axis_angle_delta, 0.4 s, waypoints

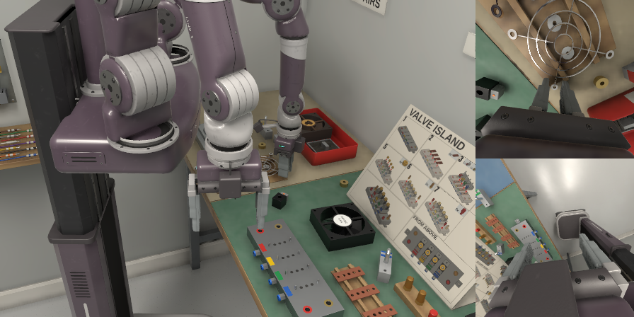R 218 -344 299, 0 0 -100, -100 -6 0, 94. L 385 198 27, 0 0 -100, 43 91 0, 24. Base. Camera 216 -926 799, 2 84 -55, 100 -1 2

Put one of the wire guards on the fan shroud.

right position: 0.0 0.0 0.0; rotation: -0.89 0.46 -0.03 0.1
left position: 0.0 0.0 -0.1; rotation: -0.80 0.31 -0.51 0.1; gripper: 0.0
base: 0.0 0.0 0.0
